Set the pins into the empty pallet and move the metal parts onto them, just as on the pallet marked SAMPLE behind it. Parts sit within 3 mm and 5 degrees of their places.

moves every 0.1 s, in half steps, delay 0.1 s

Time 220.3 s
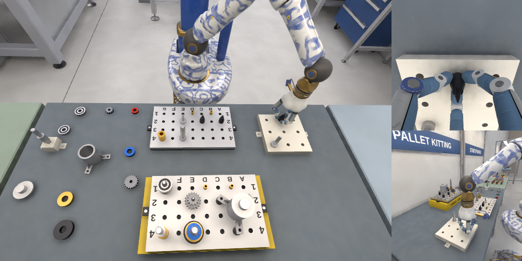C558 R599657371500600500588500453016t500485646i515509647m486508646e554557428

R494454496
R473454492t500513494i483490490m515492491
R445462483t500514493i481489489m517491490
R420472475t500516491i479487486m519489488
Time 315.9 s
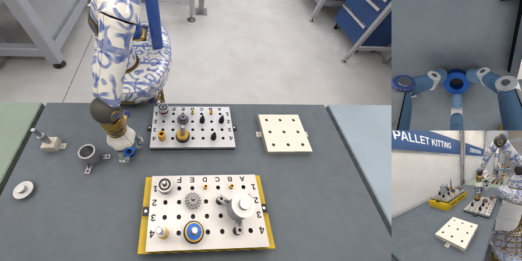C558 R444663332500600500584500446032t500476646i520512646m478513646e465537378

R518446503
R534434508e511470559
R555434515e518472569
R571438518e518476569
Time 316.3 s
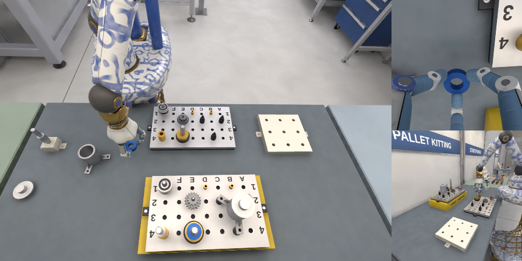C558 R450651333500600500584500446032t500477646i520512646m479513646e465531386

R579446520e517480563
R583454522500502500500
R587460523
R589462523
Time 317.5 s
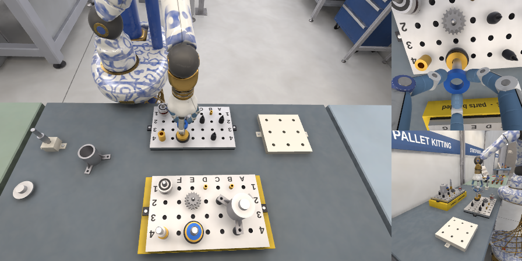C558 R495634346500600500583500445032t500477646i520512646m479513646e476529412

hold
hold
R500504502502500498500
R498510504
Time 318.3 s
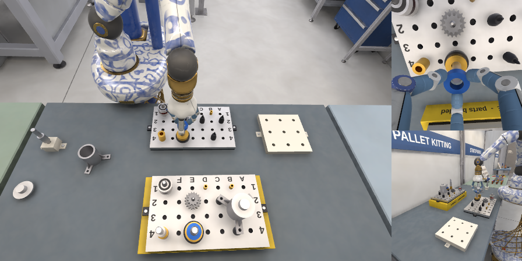C558 R495637346501600501583500445032t500477646i520512646m479513646e476529411

R498518500
R500526500
R500534500
R500538500e519520489
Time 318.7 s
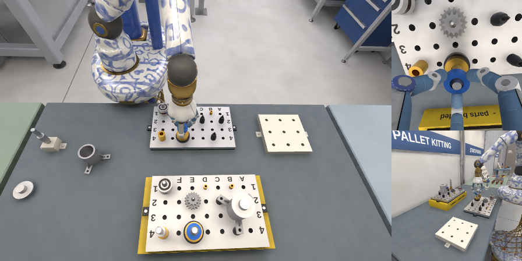C558 R495642346501600501583500445032t500477646i520512646m479513646e478531410

R500534500
R500526502m520487489
R498516500
R498508500
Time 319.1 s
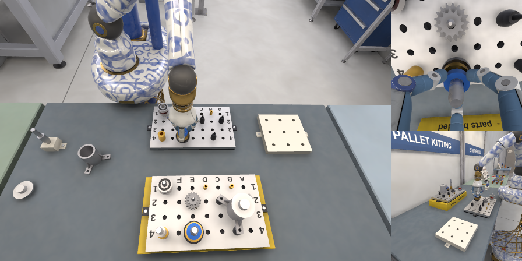C558 R495649346501600501583500445032t500477646i520512646m478513646e481534408

Rt500511496i485491493m514491494
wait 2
Rt500506498i492495497m508496497
Rt500501500i499500500m501500500
Rt500499500i501500500m499500500
Rt500499500i501501500m499501500
Rt500498499i501501499m499501499
Rt500498499i502501499m498501499
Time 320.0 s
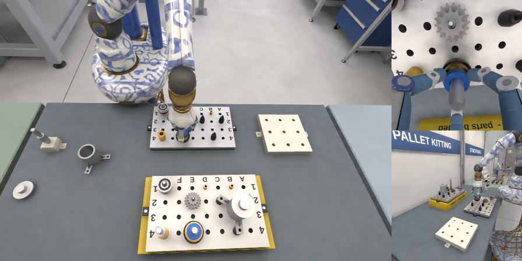C558 R495649346501600501583500445037t500474647i522513647m476514646e481535407

Rt500493500i507503500m494503500
hold
Rm497502500
Ri502501500m499501500
hold
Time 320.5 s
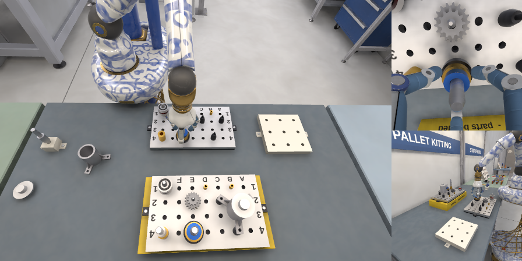C558 R495649346501600501583500445050t500467647i528516647m471517646e481535407

hold
R500486500t500494500i505503500m495503500
R498468498t500491500i508505500m492504500
R488446497i507504500
R476432493500504500500
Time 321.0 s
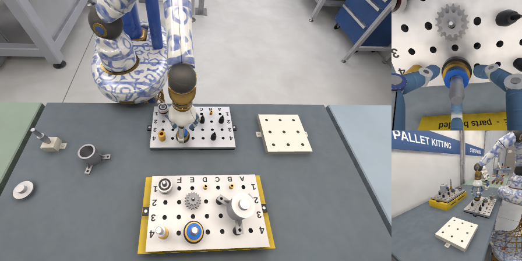C558 R495646346501600501583500445059t500462647i532519647m468519646e480533408

R455432488502516500500e467470516
R437442483502528502500
R427458482500532502500
R423474482500534502500
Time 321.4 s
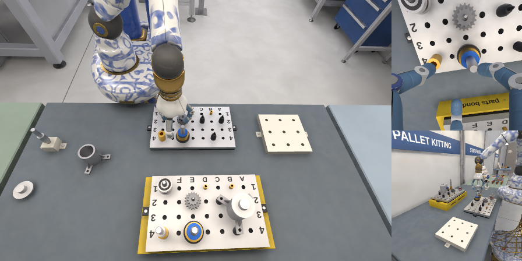C558 R485632344501600501577500436068t500458647i536521647m464521646e472526411

R423486482500536502500
R429494482500536502500e493498486
R431498482500536502500e499502484
R433500484500534502500e499504482
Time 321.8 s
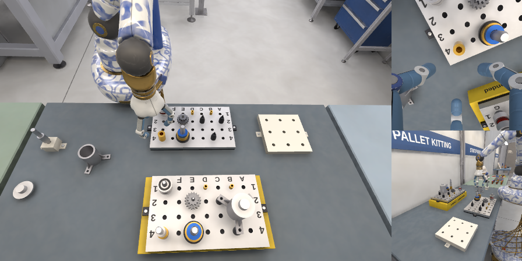C558 R469628340501600501557500418068t500458647i536521647m463521646e468524409

R433500484500534502500e497504480
R435500484500534502500e497504478
R435500484500534502500e499506476
R435500484500534500500e499508474
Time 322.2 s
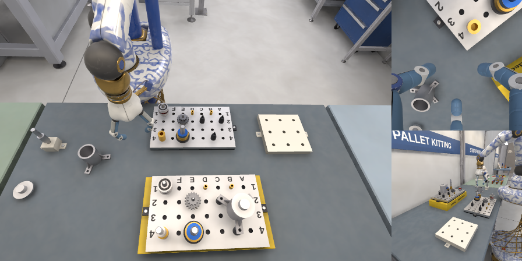C558 R454628336501600501534501406068t500458647i536521647m463521646e467524404

R435500484500536500500
R433500484498536502500
R431504484498534502500
R427508484500534502500
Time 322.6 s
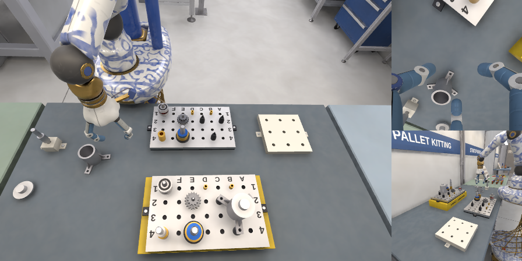C558 R440628332501600501508501400068t500458647i536521647m463521646e466526398

R423516480500534502500e495522446
R423528480500534502500e495528440
R435546486500530502500e491532438
R449556489498524502500e491532442
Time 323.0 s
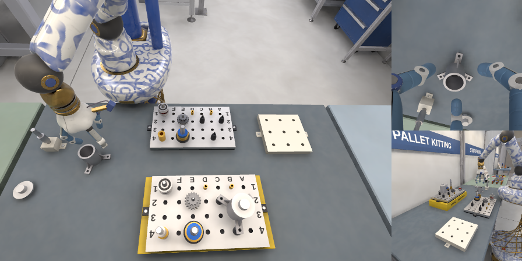C558 R424632328500600501482501402068t500458647i536521647m463521646e464531386

R472550494498512500500e494526458
R490538499498504500500
R496520500
hold
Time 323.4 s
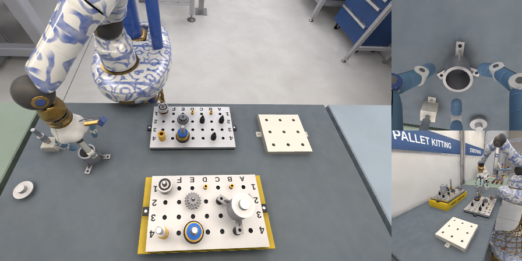C558 R416643326500600501471501404068t500458647i536521647m463521646e462536376

hold
hold
R488506497
R478514493
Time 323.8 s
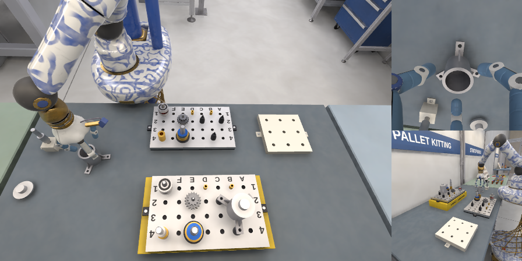C558 R416644326500600500471500404068t500458647i536521647m463521646e462537376

R480530493
R490542497
R498538500
R498526502
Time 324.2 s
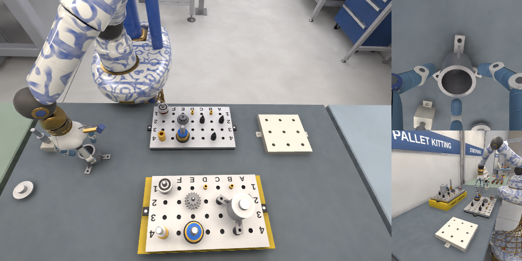C558 R412651325500600500471500404068t500458647i536521647m463521646e460540371

R498512500
R500504500
hold
hold
Rt500505500i496498500m504498500
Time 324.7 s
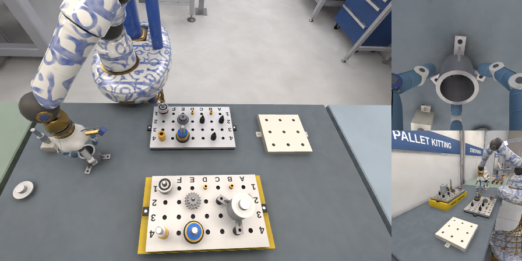C558 R412654325500600500471500404068t500458647i536521647m463521646e459541369

hold
Rt500505500i496497500
Rt500505500i496497500m504498500
Rt500505500i496497500m504498500
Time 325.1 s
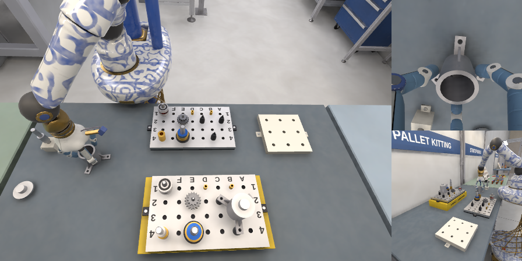C558 R412654325500600500471500404059t500463647i532519647m467519646e459541369

Rt500505500i495498500m504498500
Rt500500499i500501500m504498500
R500500500t500501499i499499499m500500501
Rt500509498i489494497m509495498
Rt500517495i480488492m518490493
Rt500521492i474485488m525486488
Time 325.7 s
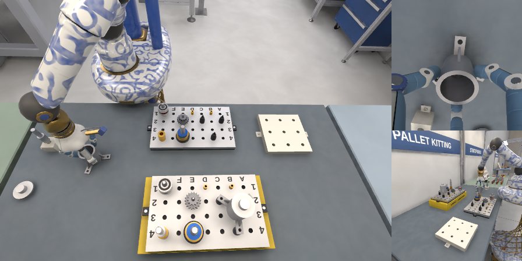C558 R412654325500600500471500404053t500466646i530518646m470517647e459541369

hold
R500488500t500520493i475485489
R500472500t500519493
R504448500e507480526
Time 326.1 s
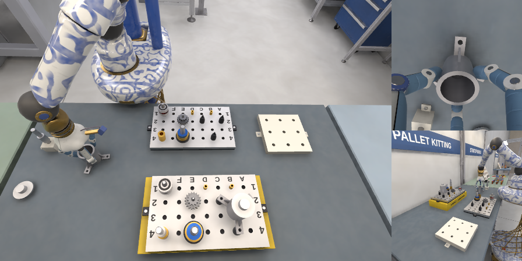C558 R412652325500600500471500404050t500468646i529517646m472517646e459541370

R508422502e512470541
R518410505500494500500
R530412508500482500500
R545424512502472500500
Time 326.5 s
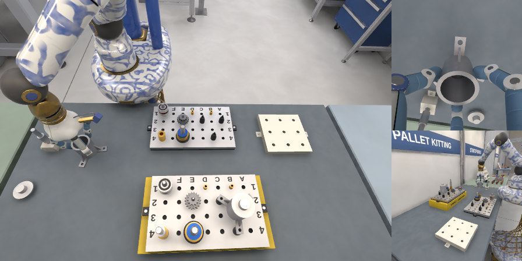C558 R415635326500600499475499403050t500468646i529517646m472517646e461534378

R555440515502466500500
R561458517500464500500e507474558
R563470519500464500500e509480552
R563482519502464500500e504484546
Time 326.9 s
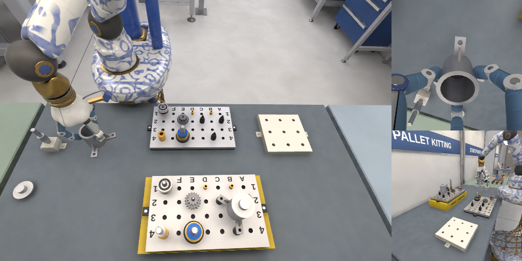C558 R427624330500600499499499400050t500468646i529517646m472517646e462526393

R559490517502464500500e498486538
R557494517500464498500e498488534
R557496517500464498500e498488530
R555498517502464500500
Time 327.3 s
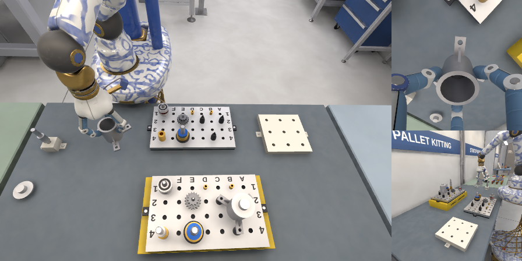C558 R440622334500600499526499404050t500468646i529517646m472517646e462523402

R555500517502464500500
R555500515500464498500
R553498515500466498500
R551498515500466500500
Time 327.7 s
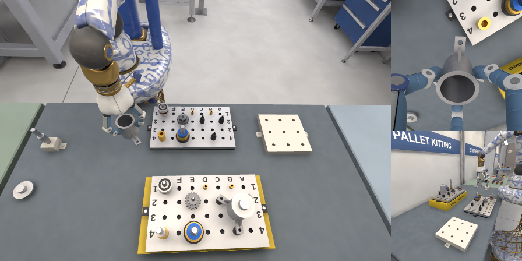C558 R453622337500600500551500414050t500468646i529517646m472517646e461520407

R551498515500464500500
R551498515502464498500e501498514
R549498515502466498500
R551498515500464500500
